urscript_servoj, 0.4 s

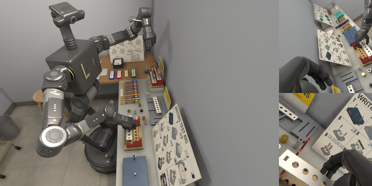R joints 75 60 -111 130 20 -53 77, 360 -179 123, 2 2 -100, 94 33 2, 32, tips 15 24 124, 24 71 125, 6 70 125, -10 42 56, -22 42 51. L joints 85 58 -45 106 108 -91 -7, 396 218 488, 0 -5 -100, -48 88 -4, 13, tips 15 -33 125, 23 -61 126, 6 -61 125, -10 -40 66, -21 -39 60. Torso joints 384. Base. Camera 599 -689 928, -21 71 -67, 97 25 -4
servoj([1.3051, 1.0553, -1.9458, 2.2659, 0.3558, -0.9258, 1.3506]) # right
rq_move(171) # right
set_thumb([0.015, 0.024, 0.124]) # right
set_index([0.024, 0.071, 0.125]) # right
set_middle([0.006, 0.070, 0.125]) # right
set_ring([-0.010, 0.042, 0.056]) # right
set_little([-0.022, 0.042, 0.051]) # right
servoj([1.4749, 1.0037, -0.7771, 1.8459, 1.8797, -1.5925, -0.1303]) # left
rq_move(220) # left
set_thumb([0.015, -0.033, 0.125]) # left
set_index([0.023, -0.061, 0.126]) # left
set_middle([0.006, -0.061, 0.125]) # left
set_ring([-0.010, -0.040, 0.066]) # left
set_little([-0.021, -0.039, 0.060]) # left
set_torso([0.384])
set_base([0.000, 0.000, 0.0000])

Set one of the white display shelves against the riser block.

servoj([1.2337, 1.0560, -1.9673, 2.2022, 0.2558, -0.8644, 1.3873]) # right
rq_move(210) # right
set_thumb([0.016, 0.035, 0.122]) # right
set_index([0.023, 0.066, 0.124]) # right
set_middle([0.006, 0.065, 0.123]) # right
set_ring([-0.010, 0.042, 0.057]) # right
set_little([-0.021, 0.041, 0.051]) # right
servoj([1.4729, 1.0049, -0.7776, 1.8482, 1.8788, -1.5910, -0.1303]) # left
rq_move(219) # left
set_middle([0.006, -0.062, 0.125]) # left
set_ring([-0.010, -0.041, 0.066]) # left
set_base([0.000, 0.000, -0.0002])
